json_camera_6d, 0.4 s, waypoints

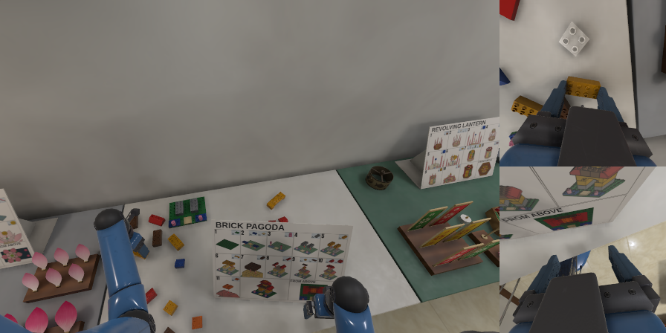R 221 438 649, 0 68 73, 100 2 -2, 94. L -426 317 826, 0 68 73, -95 -23 21, 60. Base. Camera 852, 0 -68 -73
{"right": {"position": [0.221, 0.438, 0.649], "rotation": [0.029, -0.733, 0.680, 1.000, 0.021, -0.021], "gripper": 0.094}, "left": {"position": [-0.426, 0.317, 0.826], "rotation": [-0.313, 0.696, -0.646, -0.950, -0.229, 0.214], "gripper": 0.060}, "base": [0.000, 0.000, 0.000]}

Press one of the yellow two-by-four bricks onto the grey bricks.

{"right": {"position": [0.221, 0.437, 0.650], "rotation": [0.029, -0.733, 0.680, 1.000, 0.021, -0.021], "gripper": 0.094}, "left": {"position": [-0.426, 0.318, 0.827], "rotation": [-0.313, 0.696, -0.646, -0.950, -0.228, 0.214], "gripper": 0.047}, "base": [0.000, 0.000, 0.000]}
